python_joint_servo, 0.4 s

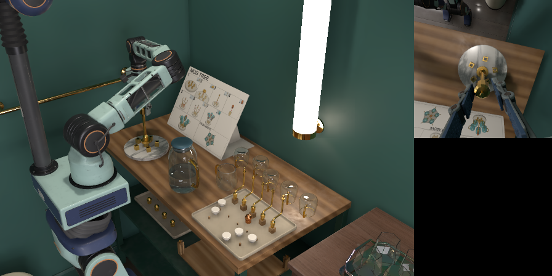R joints -4 71 80 83 -69 83 -123, 432 403 1002, -1 0 -100, -46 89 0, 40. Torso joints 425. Base. Camera -392 -1197 1894, 51 70 -51, 80 -59 -2
arm.servo_j([-0.076, 1.232, 1.393, 1.449, -1.203, 1.448, -2.147])
arm.gripper.move(0.040)
torso.move(0.425)
base.move(0.000, 0.000, 0.000)

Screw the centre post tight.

arm.servo_j([-0.076, 1.240, 1.402, 1.447, -1.214, 1.458, -2.367])
arm.gripper.move(0.021)
